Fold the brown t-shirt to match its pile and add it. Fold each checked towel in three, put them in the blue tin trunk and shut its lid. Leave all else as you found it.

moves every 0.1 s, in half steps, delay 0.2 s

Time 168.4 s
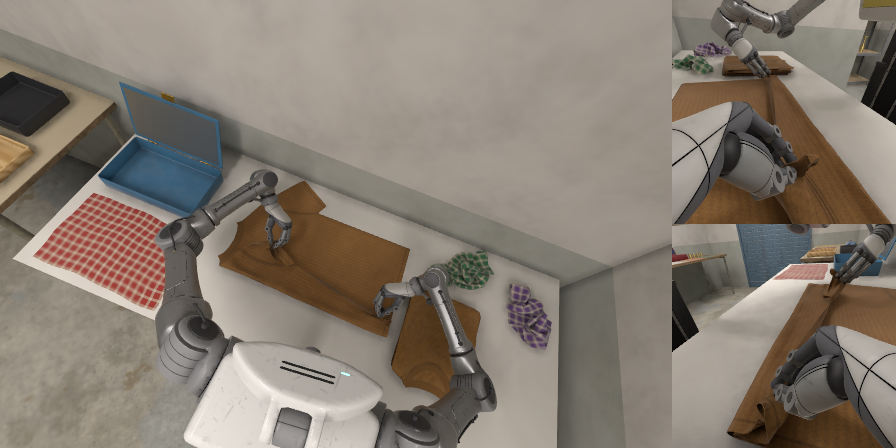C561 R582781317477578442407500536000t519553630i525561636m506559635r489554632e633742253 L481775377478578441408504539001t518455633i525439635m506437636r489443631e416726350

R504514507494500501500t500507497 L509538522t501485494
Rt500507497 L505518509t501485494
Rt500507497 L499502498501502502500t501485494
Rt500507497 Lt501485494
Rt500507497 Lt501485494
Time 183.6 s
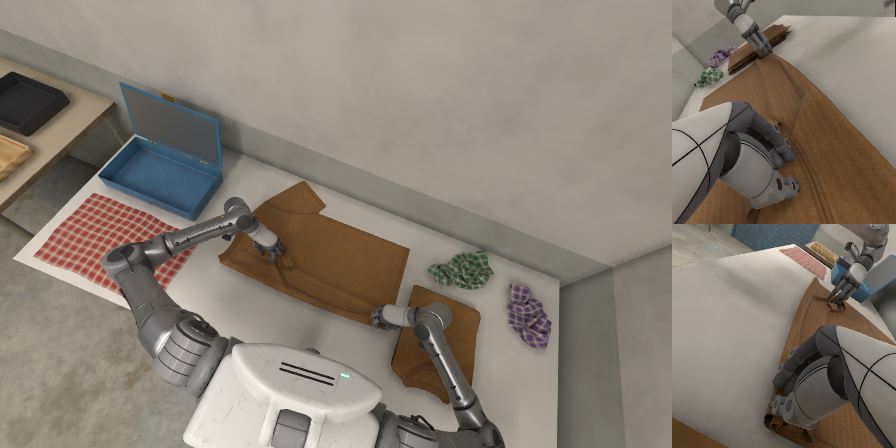C561 R582788308494600493407497536008t517541632i525564634m506566634r489563632e634745222 L474788371500600491407503536020t516468635i525432636m507431635r489431631e388725331

R511498521t499498501m500500501r500499500 L515498537
R513500520t499497501i500501501 L515498537
R510500520t499497501i500501501 L516498535
R510500520 L516500535
R512498519r500499500 L515498537
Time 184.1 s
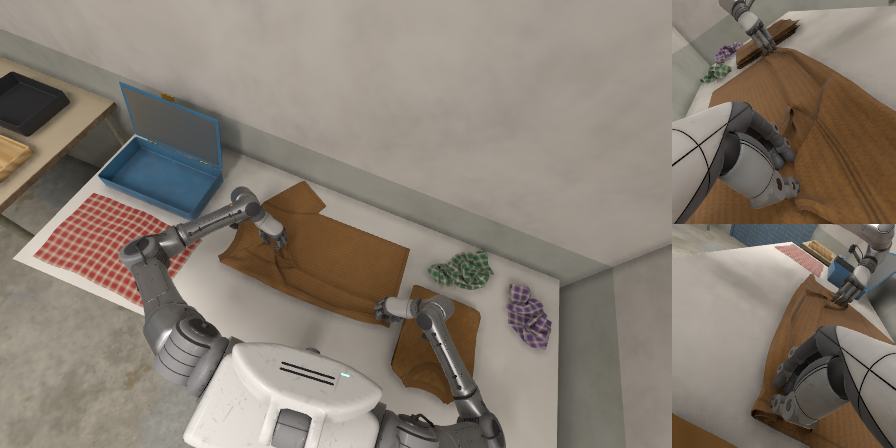C561 R585788314494600493407497536008t517541633i525564634m506565635r489562632e635745228 L478788381500600491407503536020t516468635i525432636m507431635r489431631e397727337

R512500519t499498501 L515498537
R512500519 L515500537
R513500520 L514500536
R512498523m500499500 L514498536
R512500523r500499500 L512498532
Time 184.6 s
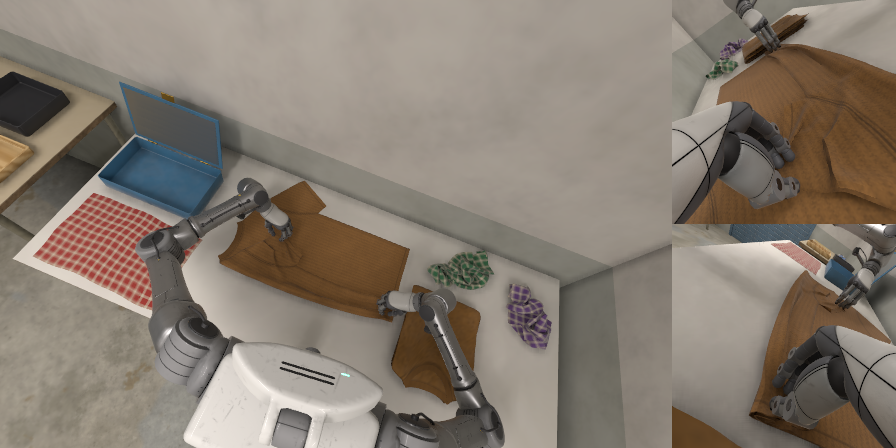C561 R588788319494600493407497536011t517539634i525565635m506565635r489561632e635744233 L482788391500600490407503536020t516468635i525432636m507431635r489431631e405728343

R511498526 L514496531t500501500i500499500m500499500r500499500
R511496530t500498500i500501500m500501500r500502500 L512496528
R512492532t500497500r500505500 L511490526
R512484537t499493500i500505500m500505500r500509500 L510484524t500502500i500498500m500498500r500498500
R513478538t499497500i500502500m500502500r500506500 L510478524t500501500i500499500m500499500r500499500
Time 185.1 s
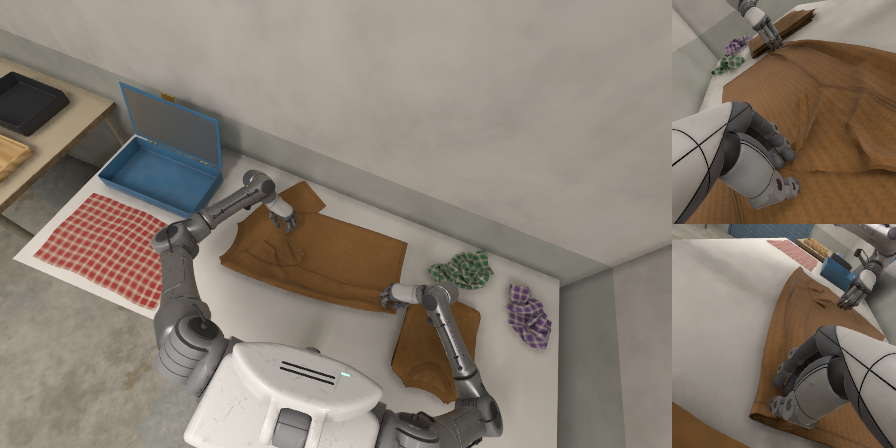C561 R592788327494600493407497536011t516538634i525565635m506565635r489560632e635743239 L486788401500600491407503536021t515468634i525431636m507430635r489430631e414727348

R513474543t499495500i500504500m500504500r500506500 L508474525t500503500i500497500m500498500r500497500
R512470545t500498500m500502500 L509470522t500501500i500499500m500499500r500499500
R512466550t499495500i500505500m500505500r500505500 L508466520t500503500i500497500m500497500r500497500
R510466546m500504500r500504500 L506466517
R506476529 L505476509
